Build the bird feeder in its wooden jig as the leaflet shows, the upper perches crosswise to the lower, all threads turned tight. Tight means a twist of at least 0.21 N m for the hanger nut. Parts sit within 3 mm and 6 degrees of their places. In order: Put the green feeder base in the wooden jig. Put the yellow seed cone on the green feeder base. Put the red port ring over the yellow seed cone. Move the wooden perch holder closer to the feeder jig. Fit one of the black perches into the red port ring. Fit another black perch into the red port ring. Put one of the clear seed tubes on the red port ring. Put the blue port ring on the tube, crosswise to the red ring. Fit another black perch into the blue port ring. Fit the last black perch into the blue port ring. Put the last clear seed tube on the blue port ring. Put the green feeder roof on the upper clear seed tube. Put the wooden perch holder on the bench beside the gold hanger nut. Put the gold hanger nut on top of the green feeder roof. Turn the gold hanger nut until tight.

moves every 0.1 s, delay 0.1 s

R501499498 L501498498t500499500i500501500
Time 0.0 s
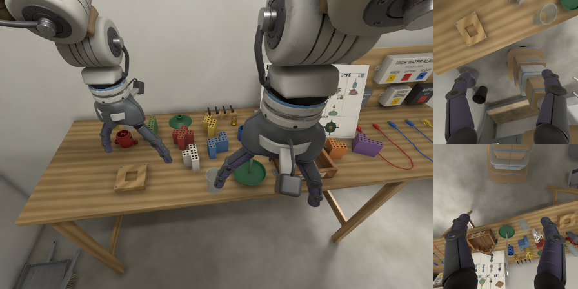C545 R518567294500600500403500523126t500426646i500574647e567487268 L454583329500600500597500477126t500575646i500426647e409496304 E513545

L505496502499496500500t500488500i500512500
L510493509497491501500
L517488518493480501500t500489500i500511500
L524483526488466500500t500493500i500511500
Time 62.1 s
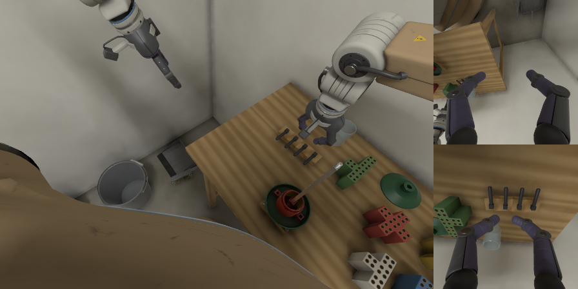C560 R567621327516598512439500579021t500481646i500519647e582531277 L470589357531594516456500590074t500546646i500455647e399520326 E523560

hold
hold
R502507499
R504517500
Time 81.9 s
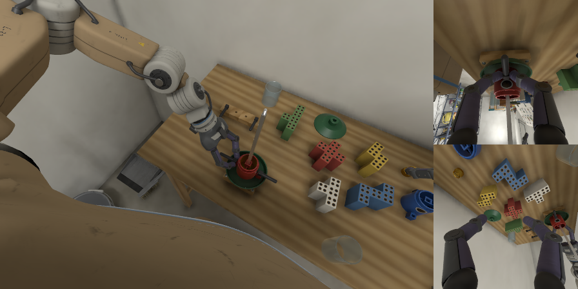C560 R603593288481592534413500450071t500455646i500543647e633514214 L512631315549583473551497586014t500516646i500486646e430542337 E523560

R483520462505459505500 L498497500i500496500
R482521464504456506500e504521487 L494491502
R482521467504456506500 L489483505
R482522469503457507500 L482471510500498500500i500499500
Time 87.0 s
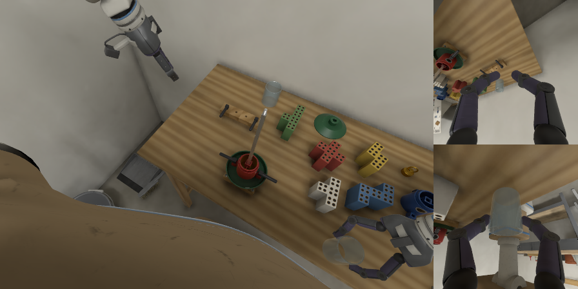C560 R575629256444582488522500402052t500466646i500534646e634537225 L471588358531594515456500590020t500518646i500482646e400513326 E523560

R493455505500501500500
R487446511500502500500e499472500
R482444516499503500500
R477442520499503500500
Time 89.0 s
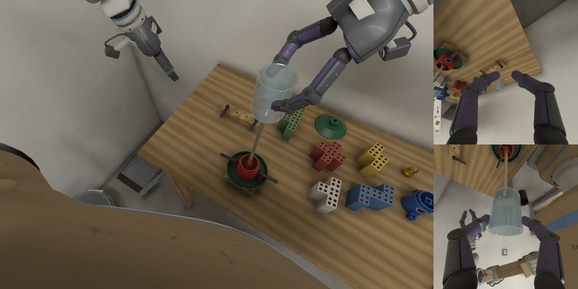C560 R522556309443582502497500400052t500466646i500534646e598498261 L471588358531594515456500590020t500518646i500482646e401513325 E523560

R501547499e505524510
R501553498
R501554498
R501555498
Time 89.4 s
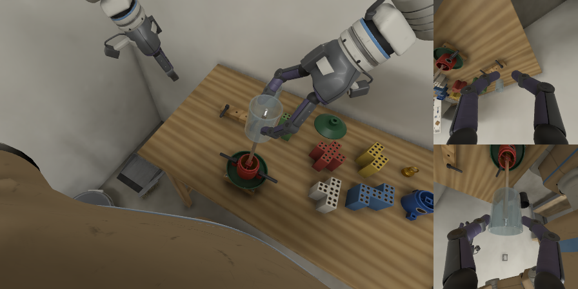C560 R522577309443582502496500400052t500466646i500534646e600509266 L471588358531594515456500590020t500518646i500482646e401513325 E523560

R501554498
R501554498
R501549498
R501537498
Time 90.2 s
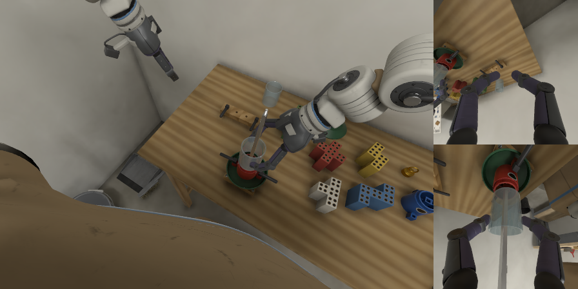C560 R522607309443582502496500400052t500466646i500534646e600528270 L471588358531594515456500590020t500518646i500482646e401513325 E523560

hold
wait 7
R502503500
R503508501499500501500
R503511500
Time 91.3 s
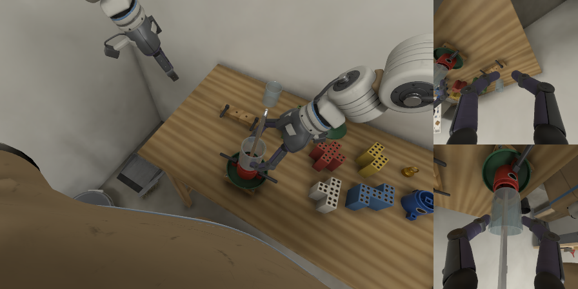C560 R522608309443582502496500400052t500466646i500534646e599529270 L471588358531594515456500590020t500518646i500482646e401513325 E523560

R502510499
R501508499
R500506499
hold
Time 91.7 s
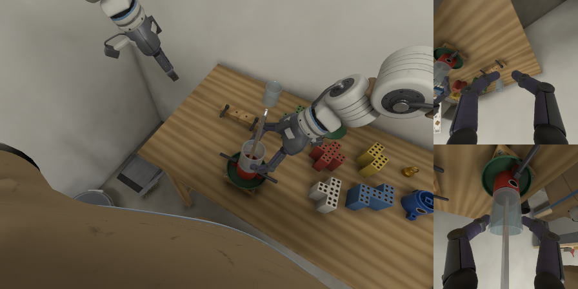C560 R523612310443582502496499400052t500466646i500534646e599532271 L471588358531594515456500590020t500518646i500482646e401513325 E523560

R501500498
hold
hold
Rt500514497i500479495
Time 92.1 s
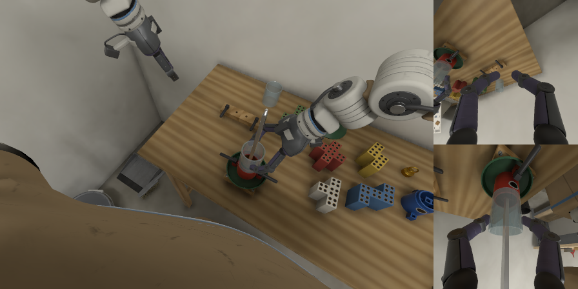C560 R523612310443582502496500400054t500465646i500535646e599532271 L471588358531594515456500590020t500518646i500482646e401513325 E523560

Rt500505499i500493499
Rt500499500i500501500
Rt500497500i500503500
Rt500495500i500504500
Rt500489500i500510500
Rt500491500i500509500
Rt500495500i500506500
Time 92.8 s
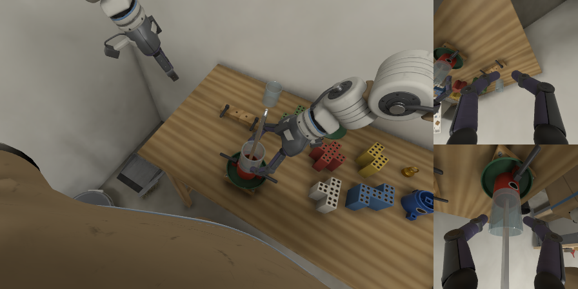C560 R523613309443582502496499400072t500455646i500543646e599532271 L471588358531594515456500590020t500518646i500482646e401513325 E523560

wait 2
R501498499
R505492499e501492499
R511484498
R517476498500501500500
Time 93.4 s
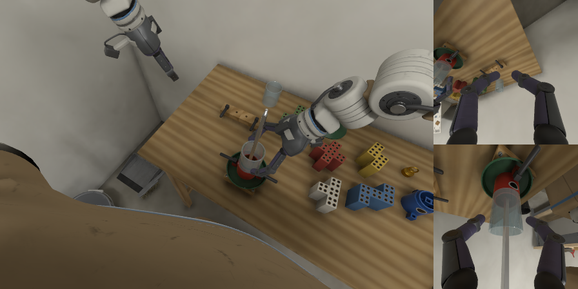C560 R524611310443582502496500400075t500454646i500545646e600529270 L471588358531594515456500590020t500518646i500482646e401513325 E523560

R523474498500504500500
R533477498500511500500
R543483497499520499500
R552489499499532499500
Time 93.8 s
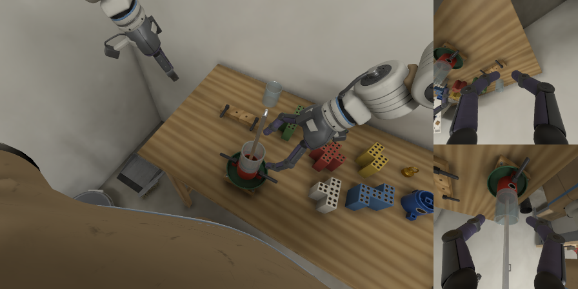C560 R536602309444582508485500401075t500454646i500545646e612524261 L471588358531594515456500590020t500518646i500482646e401513325 E523560

R558493500499540499500
R559496501499546498500e531499462
R555499502499547498500e521497470
R550502502499546498500e513499480
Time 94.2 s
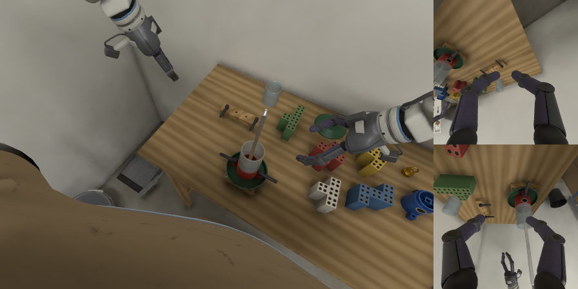C560 R558599311458584536434499425075t500454646i500545646e624523246 L471588358531594515456500590020t500518646i500482646e400513325 E523560

R549503502498548499500e506499490
R547504501498548499500e499494500
R546506500498548499500
R544507499498548499500
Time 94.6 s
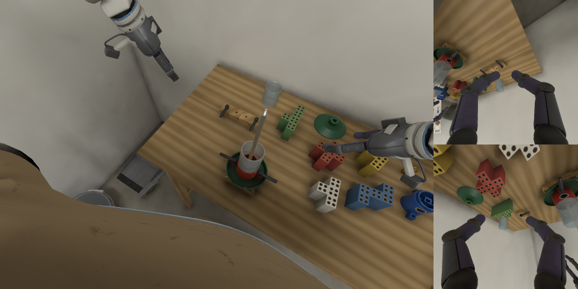C560 R580602312490585552401499483075t500454646i500545646e626522243 L471588358531594515456500590020t500518646i500482646e400513326 E523560

R543508498497548499500
R545508496497549500500
R544510493498548500500e480493524
R546513489498549500500e479492523
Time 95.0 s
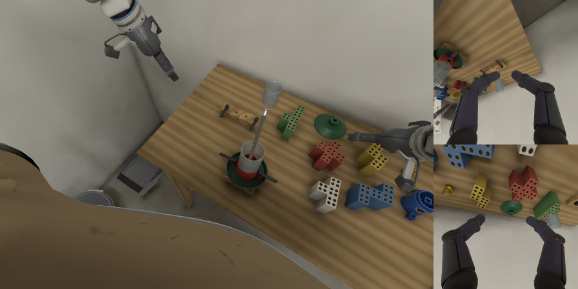C560 R599605310523587544413498549075t500454646i500545646e620520251 L471588358531594515456500590020t500518646i500482646e401513325 E523560

R546513485498548500500e480494521
R547516477498549501500e487503515
R545518470498548502500e494507508
R539521461499544502500e500509502
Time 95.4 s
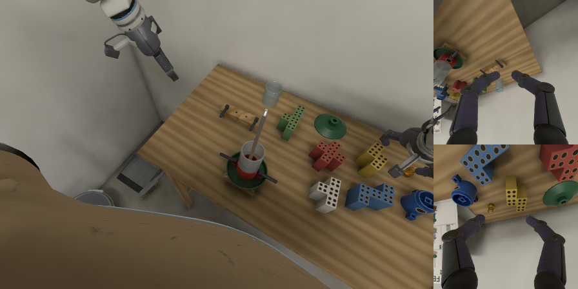C560 R619612302544588518464499593075t500454646i500545646e615520257 L471589358531594515456500590020t500518646i500482646e401513325 E523560

R532520457500538501500e506511496
R520514463500526500500
R511509474500516501500
R504503487
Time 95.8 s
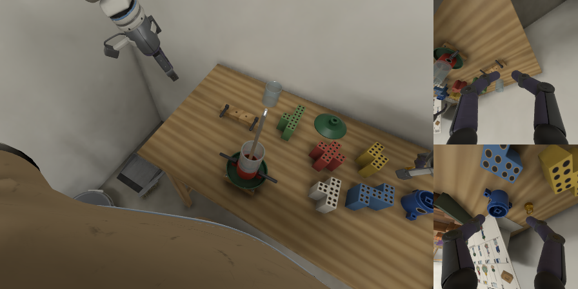C560 R630619286545589496510500599075t500454646i500545646e618523254 L471588358531594515456500590020t500518646i500482646e400513325 E523560

hold
R499499499
R499499499
hold
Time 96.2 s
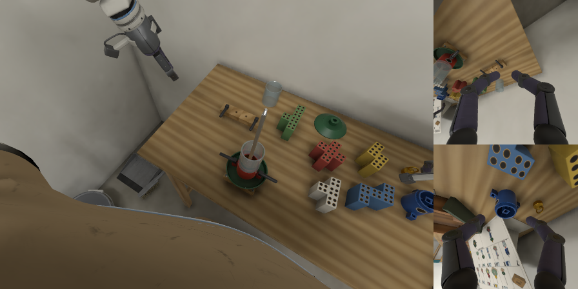C560 R630620285545589494513500599075t500454646i500545646e619524253 L471588358531594515456500590020t500518646i500482646e400513325 E523560

hold
hold
R504507498
R508516498500500499500
R513525498
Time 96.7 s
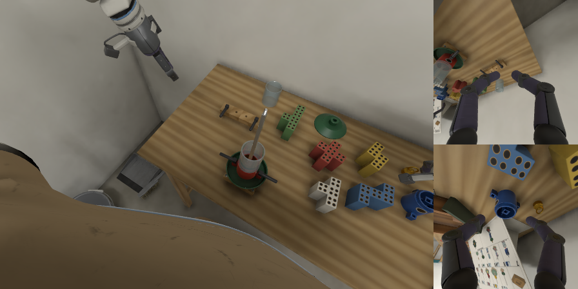C560 R631622284545589494513500599075t500454646i500545646e619526253 L471588358531594515456500590020t500518646i500482646e400513325 E523560

R515530498
R514528497500500500500
R511521498e502522497
R506511499e502514497
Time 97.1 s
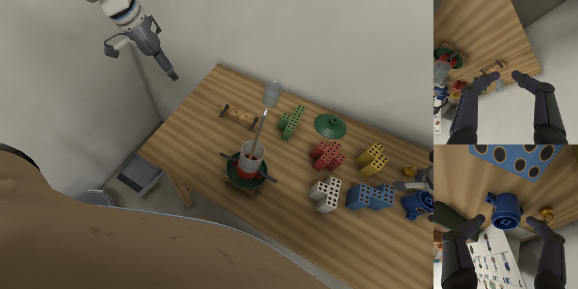C560 R637634284545589493513501599075t500454646i500545646e619535253 L471588358531594515456500590020t500518646i500482646e400512325 E523560

hold
hold
Rt500506500i500494500
Rt500512500i500488500
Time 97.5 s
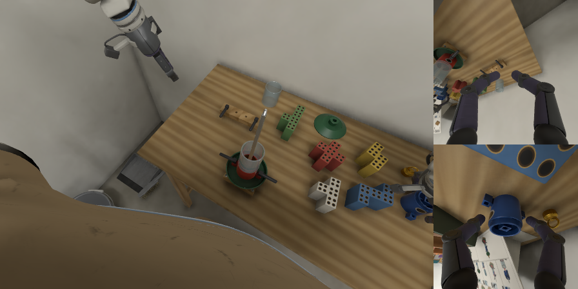C560 R638636284545589494513500599074t500454646i500545646e620536253 L471588358531594515456500590020t500518646i500482646e400513325 E523560

R500499498t500512500i500488500
Rt500503500i500496500
Rt500509499i500486498
Rt500517496i500474493
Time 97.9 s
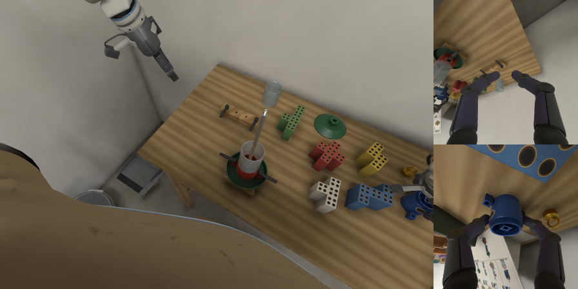C560 R638636284545589494513500599054t500465646i500535646e620536252 L471588358531594515456500590020t500518646i500482646e400513325 E523560

Rt500523494i500467490
hold
Rt500524493i500467489
Rt500523494i500467490
Ri500468490
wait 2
R499498499
hold
R499499500
hold
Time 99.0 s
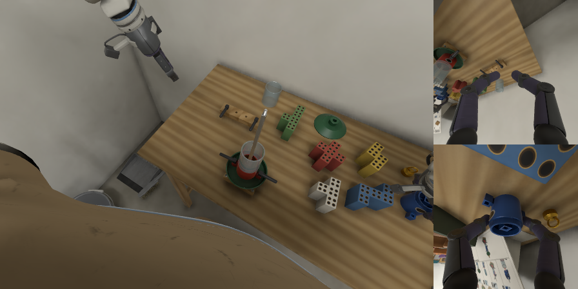C560 R638636284545589494513500599052t500466646i500534646e620536253 L471588358531594515456500590020t500518646i500482646e400513325 E523560

hold
Rt500521495i500469491
R500494498
R500486498
R497472499500498500500
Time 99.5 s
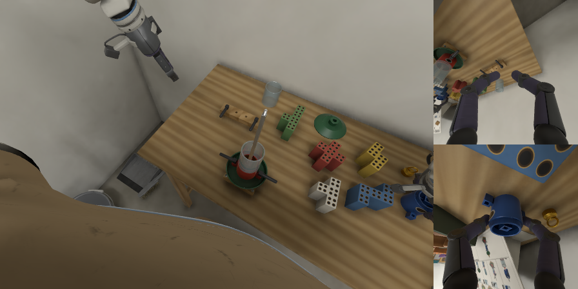C560 R638634284545589494513500599052t500466646i500534646e620535252 L471588358531594515456500590020t500518646i500482646e400513325 E523560

R493457500500493500500
R489445500500486500500e506463488
R484439501500478500500e503452485
R480437501500472500500e501450480
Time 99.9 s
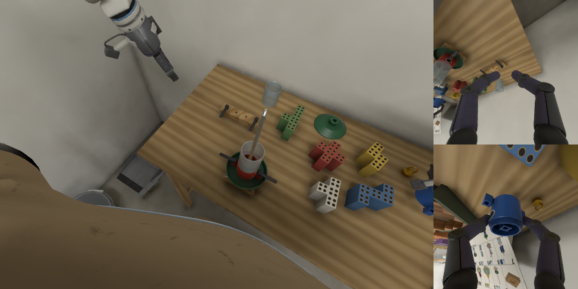C560 R634614285546589503495499600052t500466646i500534646e623520246 L471588358531594515456500590020t500518646i500482646e400513325 E523560

R476436502499467500500e499448474
R474439502499464499500e499454469
R471439502499461499500e502463462
R468442503499458500500e504473458
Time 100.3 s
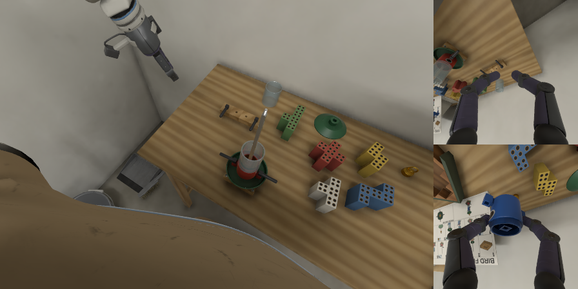C560 R623588287539589525447500585052t500466646i500534646e624501233 L471588358531594515456500590020t500518646i500482646e400513325 E523560

R465445505499456500500e504481459
R461448507499454500500e503487464
R457451508499453500500e502491471
R452454509500451501500e499493480
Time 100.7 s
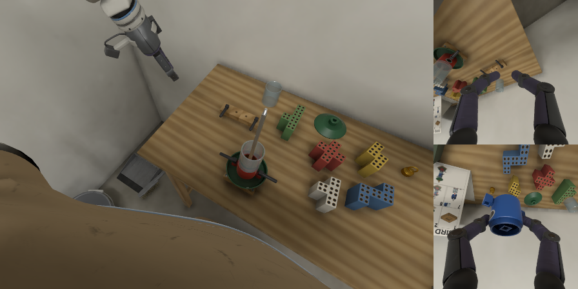C560 R607567290518589542407501537052t500466646i500534646e624495218 L471588358531594515456500590020t500518646i500482646e401513326 E523560

R448459510500450501500e499496492
R445466511500451500500
R441471513500450500500
R438478514499451501500
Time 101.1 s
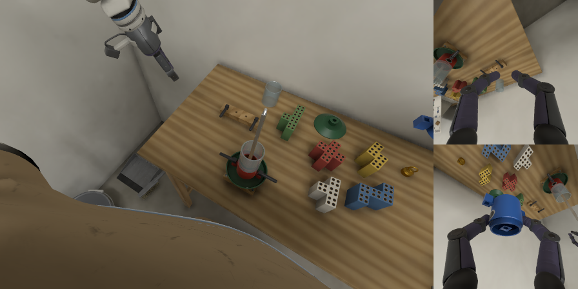C560 R584553295487589543405501469052t500466646i500534646e622492219 L471588358531594515456500590020t500518646i500482646e401513326 E523560

R437485514499454501500
R436492514500455501500e477490541
R435497514500457501500e472491544
R434502514500459501500e466494549
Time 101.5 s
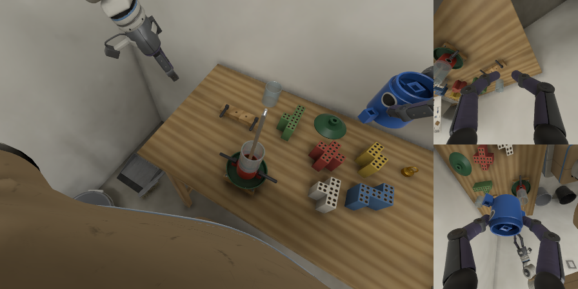C560 R558550301464590526442500419052t500466646i500534646e613487234 L471588358531594515456500590020t500518646i500482646e401513326 E523560

R435506514500463501500e461498550
R437509514501468501500e457502548
R438511513501472501500e453504544
R450509509500479501500
